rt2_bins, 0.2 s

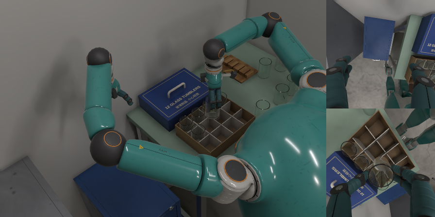R 385 -87 984, -1 0 -100, -77 63 1, 48, tips 0 -33 145, 12 32 147, -12 33 147. L 540 255 1076, 0 0 -100, 0 -100 0, 126, tips 0 75 145, 12 -74 147, -12 -74 147. Base. Camera -235 689 1968, 53 -45 -72, -70 -70 -8

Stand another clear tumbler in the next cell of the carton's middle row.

0 126 142 115 128 128 128 189 128 128 128 128 128 128 128 128 128 128 128 128 128 128 128 0 128 128 128 128 128 128 128 128 128 128 128 128
